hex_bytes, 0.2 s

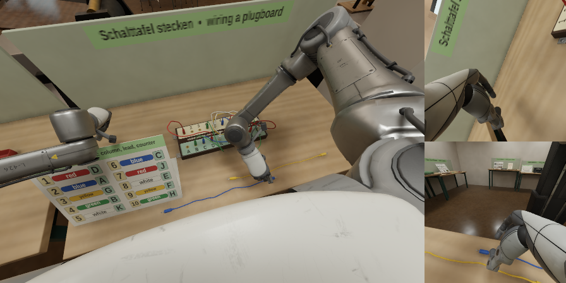R 224 611 224, 52 85 9, 19 -1 -98, 14, tips 16 30 122, 18 72 124, 7 47 80, -11 43 72. L -424 516 355, -44 90 1, -3 0 -100, 12, tips 16 -30 122, 18 -71 124, 7 -47 80, -11 -43 71. Base. Head -17 59. Camera 1499, 0 86 51, 100 0 0

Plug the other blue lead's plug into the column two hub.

78682991F88287775FDDD8008008008008008008008008008008008007F8803808800800800E17800800800800800800800800800800800800800800800800800
